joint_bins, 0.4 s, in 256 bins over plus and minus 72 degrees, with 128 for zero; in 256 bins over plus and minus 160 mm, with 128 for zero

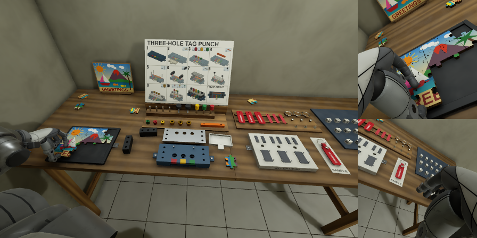R joints 49 116 -53 117 -80 42 -165, 479 -427 1049, 0 0 -100, 99 14 0, 104, tips 9 -10 133, 25 112 135, 7 113 135, -11 113 131. L joints -51 46 42 135 52 -62 32, 253 623 870, 6 -8 -99, -87 -49 -1, 20, tips 15 -25 123, 18 -74 124, 7 -49 68, -11 -46 60. Torso joints 678. Base. Head 28 42. Camera 125 39 1384, 66 35 -67, 47 -88 0

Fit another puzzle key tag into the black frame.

128 128 128 128 128 128 128 255 128 128 128 128 128 128 128 128 128 128 128 128 128 128 128 127 129 128 128 13 128 128 128 128 128 128 128 128 128 128 128 128 128 128 128 128 128 128
